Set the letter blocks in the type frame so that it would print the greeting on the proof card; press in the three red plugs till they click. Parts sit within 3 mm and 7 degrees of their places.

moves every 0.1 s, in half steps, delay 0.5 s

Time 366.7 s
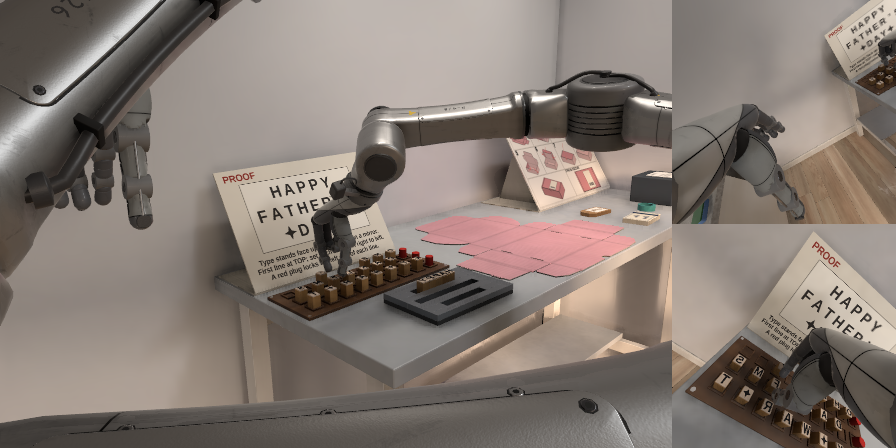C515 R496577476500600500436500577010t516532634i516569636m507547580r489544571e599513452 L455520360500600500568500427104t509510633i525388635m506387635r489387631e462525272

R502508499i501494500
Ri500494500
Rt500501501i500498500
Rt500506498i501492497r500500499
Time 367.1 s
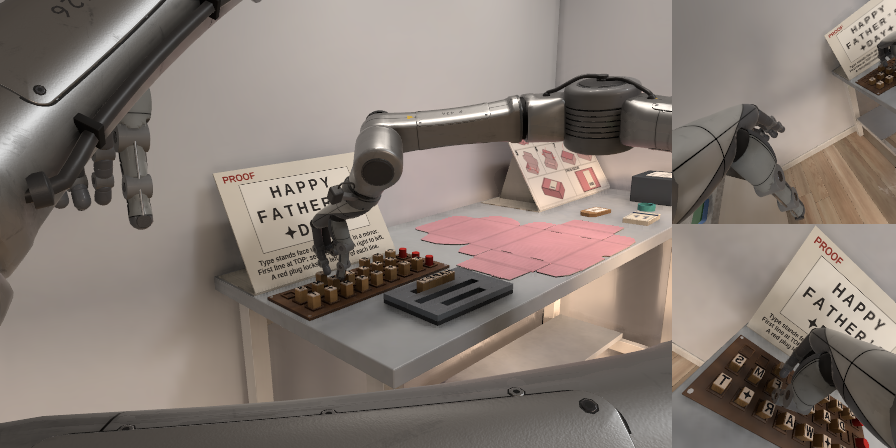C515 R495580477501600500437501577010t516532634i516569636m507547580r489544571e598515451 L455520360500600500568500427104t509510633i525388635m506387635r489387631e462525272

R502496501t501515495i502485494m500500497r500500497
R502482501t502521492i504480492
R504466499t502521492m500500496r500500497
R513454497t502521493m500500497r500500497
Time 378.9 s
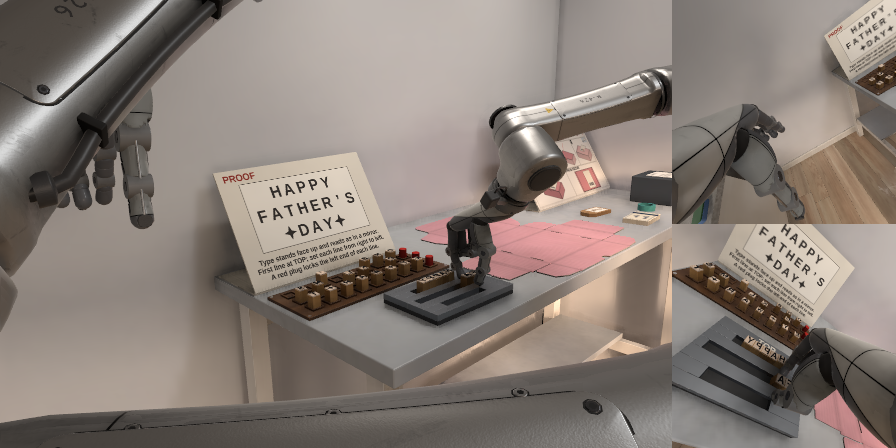C515 R554581469501600501446499584012t515530634i517571634m507547575r489544567e650504460 L455520360500600500568500427104t509510633i525388635m506387635r489387631e462526272

R457470491500496500500t500502500i500499500m499500500r500501500
R429484486498496499500i500498501m500500501
R411492483499496502500i499500501m500500501r500500501
R402498479499494502500t500504499i500496499e404506496
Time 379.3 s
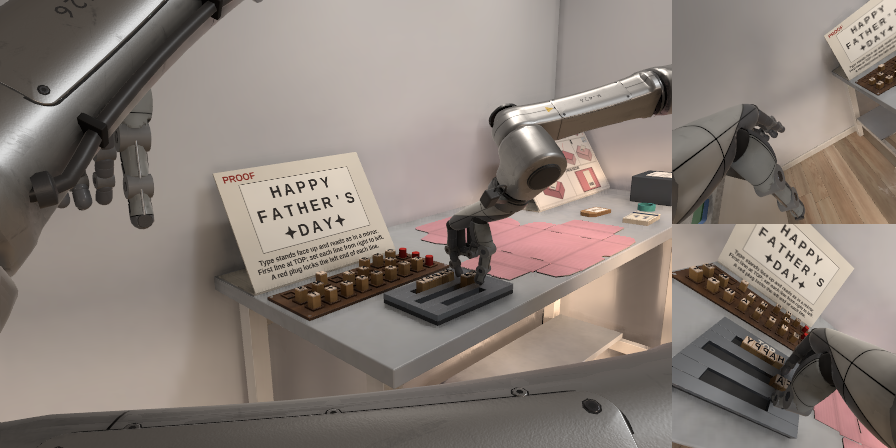C515 R554580470501600501446499584015t515529634i516575635m507547579r489543571e651503460 L455520360500600500568500427104t509510633i525388635m506387635r489387631e462526273

R402498479t501513497i501488497m500500497r500500497
R402496481499496502500t500499500i500499500m499500500r500499500
R402498481501494502500m500500501
R402498481501494502500i499506502
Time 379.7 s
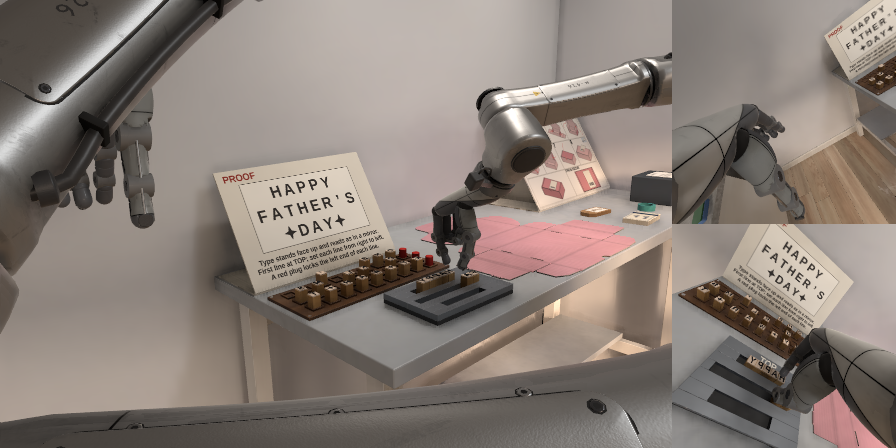C515 R545574468501600501444500583009t516534634i517571635m507547580r489544571e643502460 L455520360500600500568500427104t509510633i525388635m506387635r489387631e462526272

R402500481499496502500r500500501
R402504481499496502500
R406508480501496502500
R422512484501496502500
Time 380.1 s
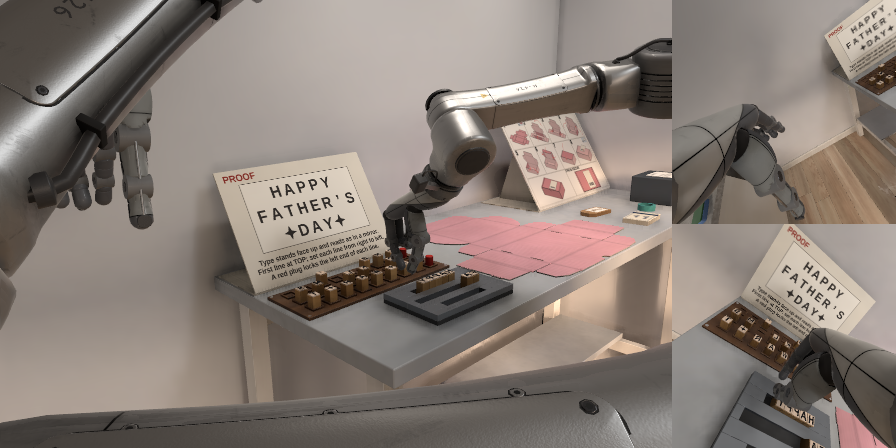C515 R524574464501600500441501581000t517540632i517563634m507547578r489544569e623503458 L455520360500600500568500427104t509510633i525388635m506387635r489387631e462525273

R443512489501496502500
R467510493
R485506496501498504500
R496502499
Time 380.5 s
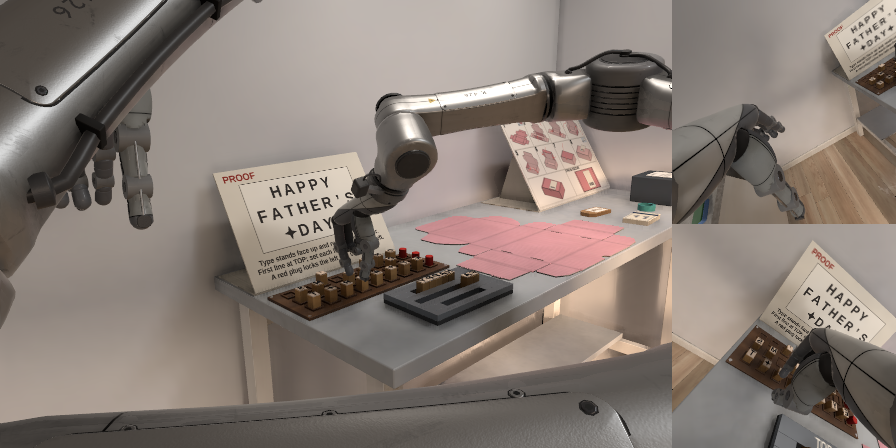C515 R502574460501600499438501579010t516532634i516569636m507547580r489543571e604507453 L455520360500600500568500427104t509510633i525388635m506387635r489387631e462525272

hold
hold
hold
hold
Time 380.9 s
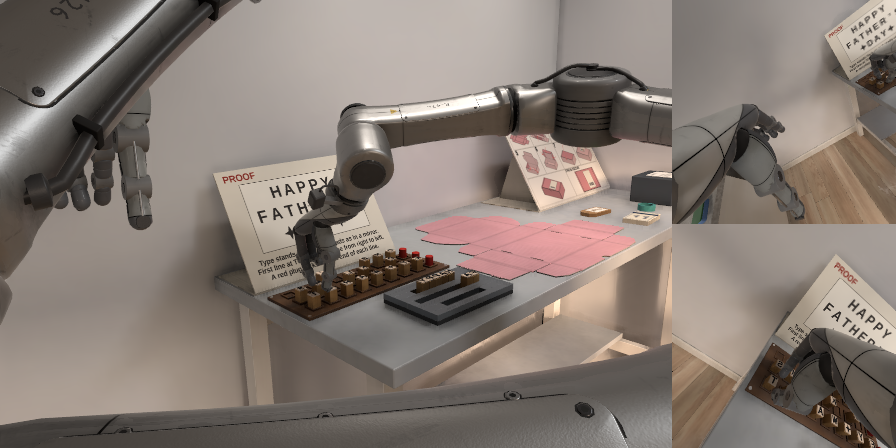C515 R489577458501600499437501577010t516532634i516569636m507547580r489543571e591511447 L454520360500600500568500427104t509510633i525388635m506387635r489387631e462525272

R499504504
R498512506
R499518504
R501518502i500497500
R502512501t501504501i501494500
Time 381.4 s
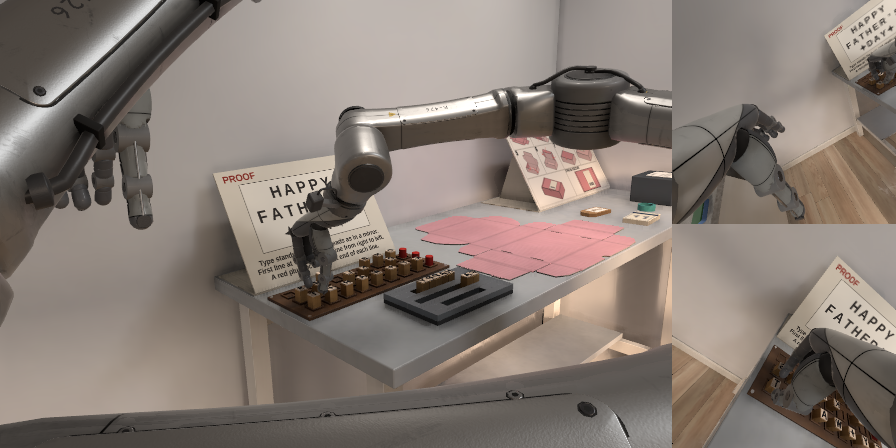C515 R488577457500600500436500577010t516532634i516569636m507547580r489543571e591511447 L455520360500600500568500427104t509510633i525388635m506387635r489387631e462525272

R504506499i501494500
R504502499t501504500i501494499
Rt500501499i500498499
Rt501509497i501491497m500500499r500500499
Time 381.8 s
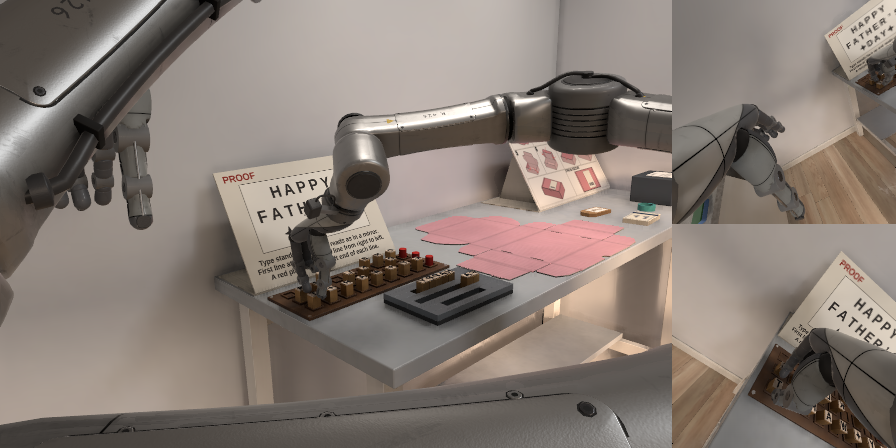C515 R487580458500600499436500577010t516532634i516569636m507547580r489543571e590513446 L455520360500600500568500427104t509510633i525388635m506387635r489387631e462525272

R502496501t502517494i503484494m500500496r500500497
R502482501t502523492i503479491
R504464499t502522493i503479492m500500496r500500497
R512452501t502521493m500500497r500500497
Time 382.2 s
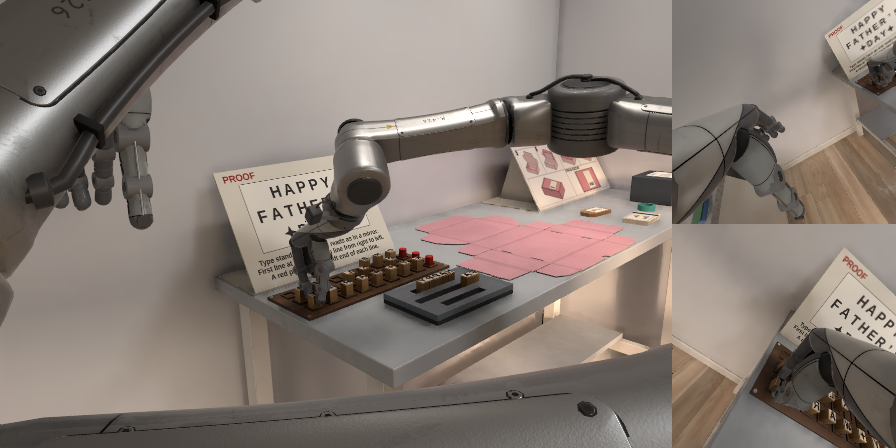C515 R487582458500600500436500577005t516534635i517564636m507547580r489543571e590514447 L455520360500600500568500427104t509510633i525388635m506387635r489387631e462525272

R524452502t502521493i504480492m500500497r500500497
R556462506t502521493m500500497r500500497
R586474512501502498500t502521493m500500497r500501497
R602486514t502521492m500500497r500501497
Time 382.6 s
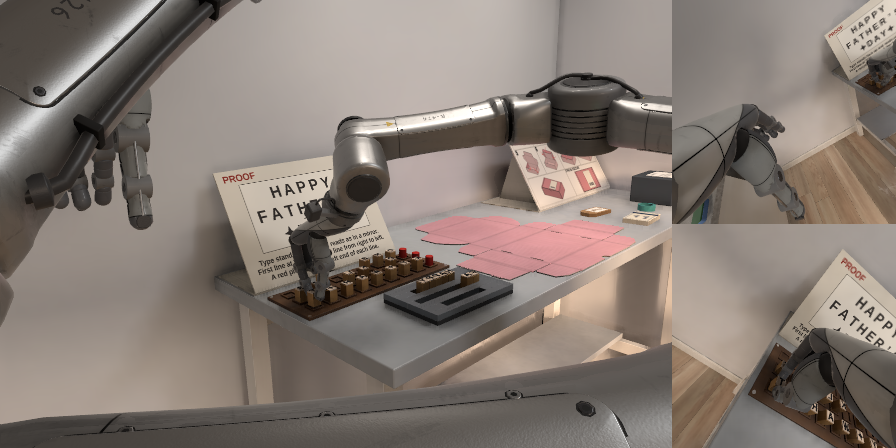C515 R487580458500600500436500577002t516536634i517562635m507547577r489543569e590513446 L454520360500600500568500427104t509510633i525388635m506387635r489387631e462525272

R604494513498502499500t502521492m500500497r500501497
R602498512498502499500t502521493m500500497
R602500514499502498500t502520493m500501497r500501498
R604500514499502498500t502520493
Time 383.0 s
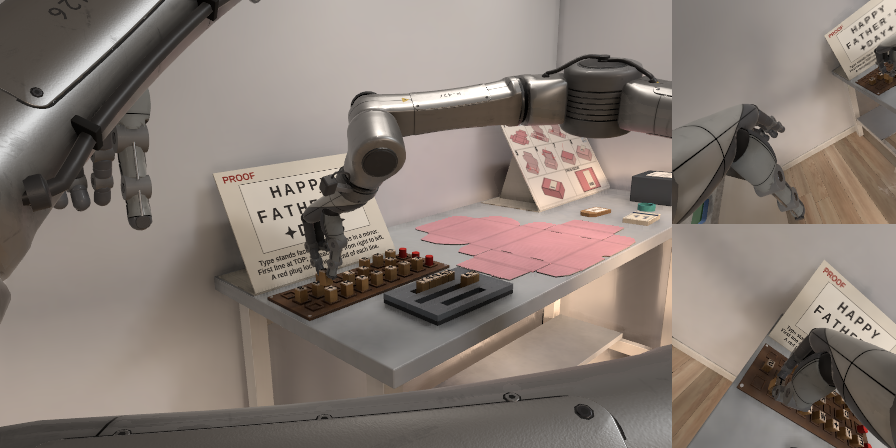C515 R495571459499600500436499577002t516536634i519562636m507547573r489543565e596508449 L454520360500600500568500427104t509510633i525388635m506387635r489387631e462525272

R604500514t502521493r500502499
R604502514499502498500t503521493
R600504513t503521493
R586508510499502498500t503521492
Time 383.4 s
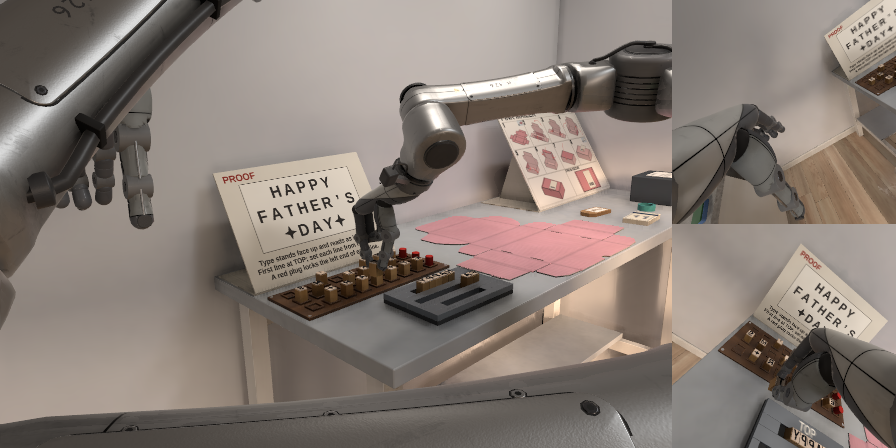C515 R516570462499600500437499578002t516536634i519562636m507547570r489544562e616503457 L455520360500600500568500427104t509510633i525388635m506387635r489387631e462526272

R568516507t503521492
R542530505498502499500
R518536503
R504526499
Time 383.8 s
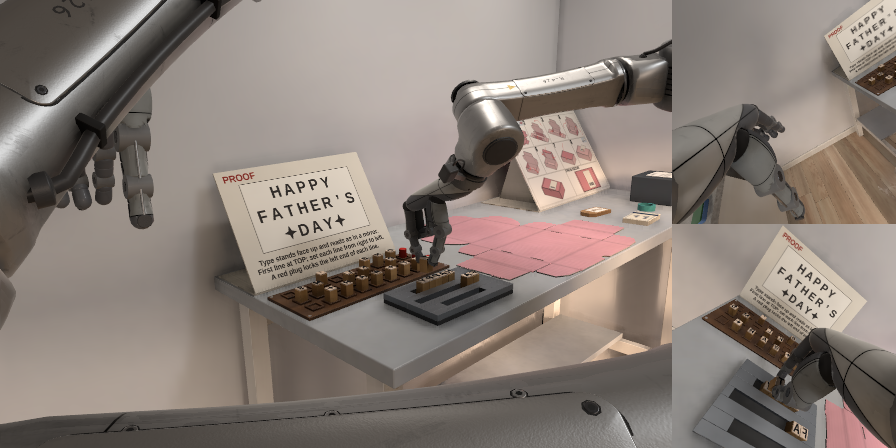C515 R535570465499600500438499579003t516536634i519562636m507548568r489546560e636501460 L455520360500600500568500427104t509510633i525388635m506387635r489387631e462526272

R502508499501500498500
hold
hold
R501498498
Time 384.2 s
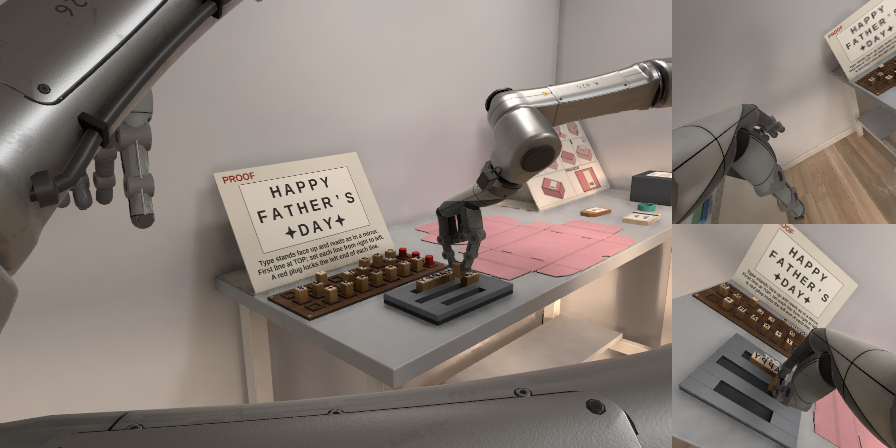C515 R549575467499600500439500579002t516537634i519563636m507548568r489547560e649502460 L455520360500600500568500427104t509510633i525388635m506387635r489387631e462526272

hold
hold
hold
R502498501498502499500
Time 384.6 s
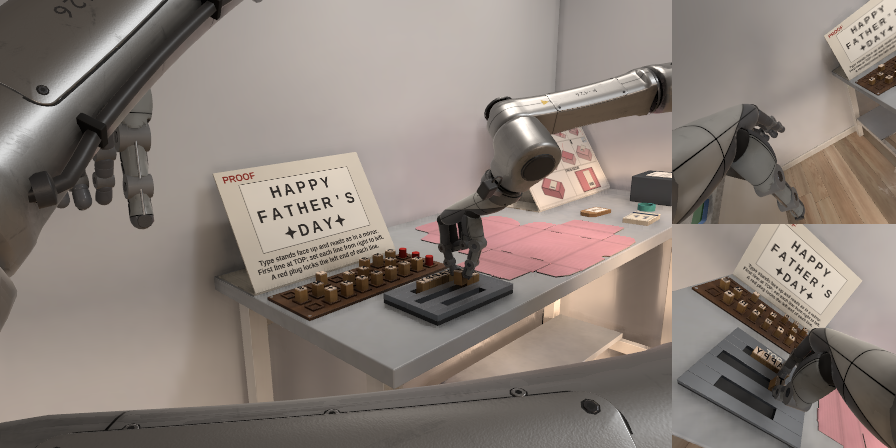C515 R550577467500600500439500579002t516537634i519563636m507548568r489547560e649504460 L455520360500600500568500427104t509510633i525388635m506387635r489387631e462526273

R501502502495510497500
R500504506492518492500
R499506504497514495500e479496501
R499506502503506503500
R505508497509500506500
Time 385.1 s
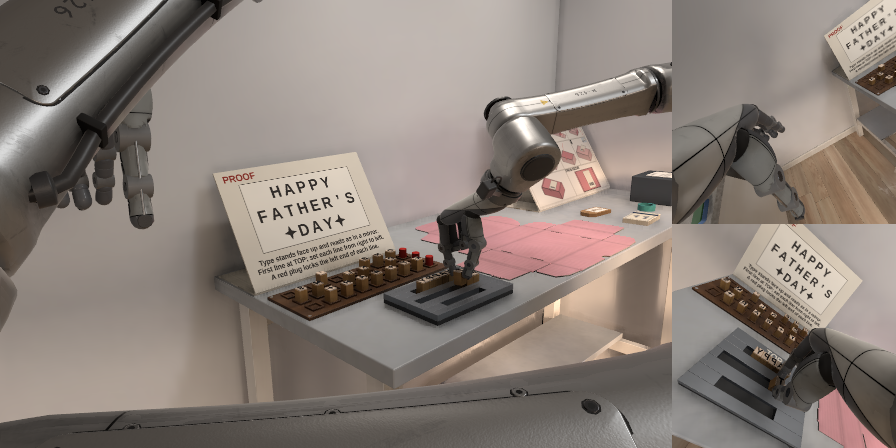C515 R550577467500600500439500579002t516537634i519563636m507548568r489547560e649504460 L455520360500600500568500427104t509510633i525388635m506387635r489387631e462526272

R507508496511500507500
R507508498
R504508499503500503500t504515495i501484494
R505504497t501505499i500494498
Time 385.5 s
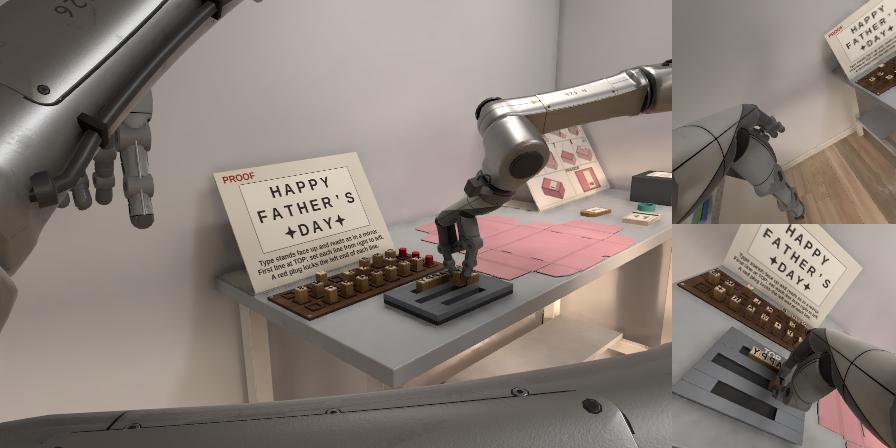C515 R549578468503600496447505584002t516537634i519563636m507548568r489547560e645503460 L455520360500600500568500427104t509510633i525388635m506387635r489387631e462526272

Rt500499500i500501500
R505498497
Rt500499500
Rt500499500i500500499
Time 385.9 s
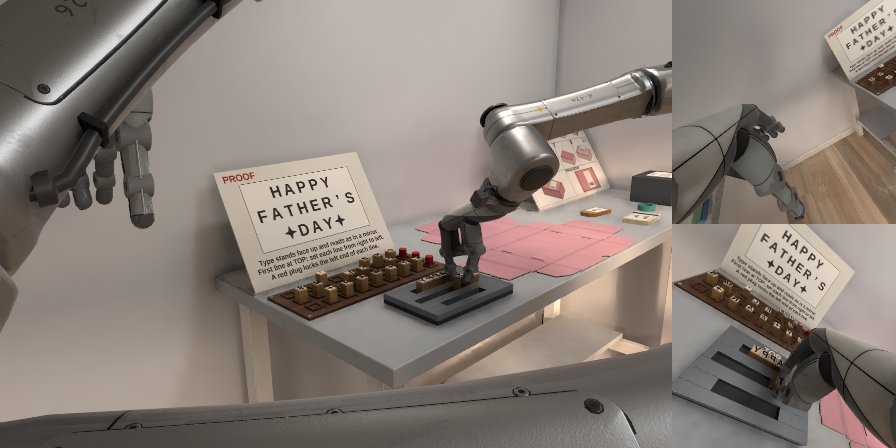C515 R550580468499600501447498585002t516537634i519563636m507548568r489547560e646504460 L455520360500600500568500427104t509510633i525388635m506387635r489387631e462526272

Rt499497500i500502500
Rt499494500i499507500m500499503r500499503
Rt500497500i499504500
Rt499496500i498507499m500499506r500498505
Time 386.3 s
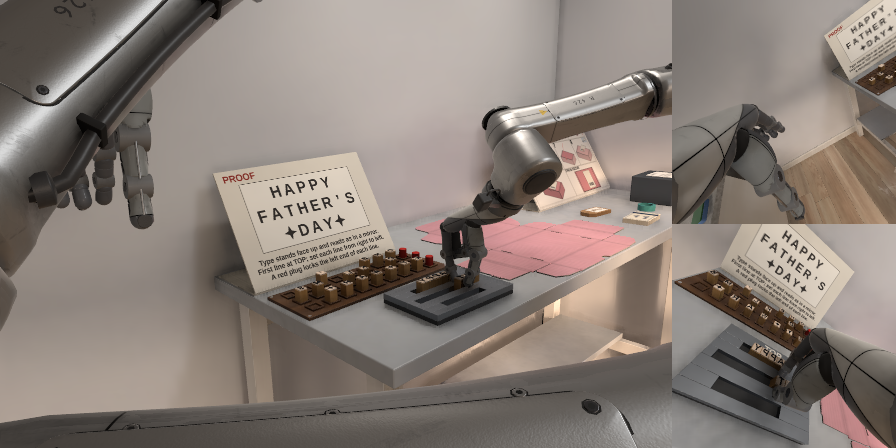C515 R550581467499600502447497585005t516535634i519565636m507548568r489547560e647504460 L455520360500600500568500427104t509510633i525388635m506387635r489387631e462526272

Rt500499500i498506500m500500507r500499506
Ri497507500m500500507r500499506
R502490501i497506501m500500502r500499505
R502472501i497506501m500500502
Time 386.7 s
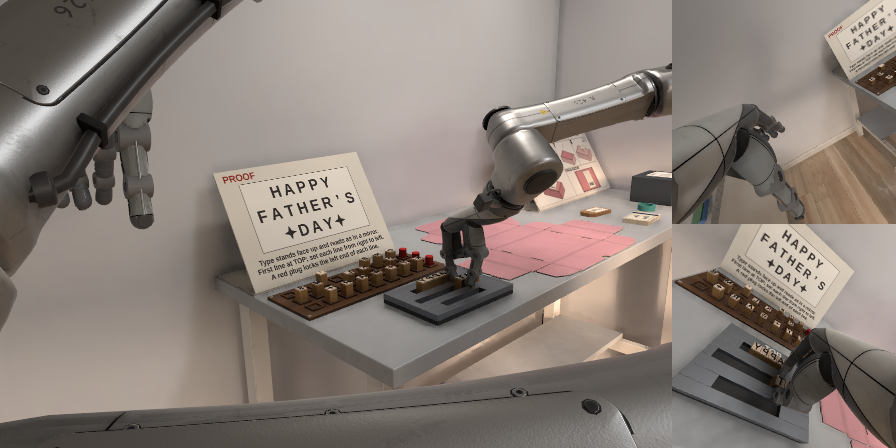C515 R551581467499600502447498585009t516532634i519567636m507548569r489546561e647504460 L455520360500600500568500427104t509510633i525388635m506387635r489387631e462526272

R493464511t500503500i499500501m499500503r500499502
R481466524500496500500i500498500
R467478541498494499500t501510498i502490498m500500499r500500498
R452488556498494499500t500501500i500498500m500500501r500501500
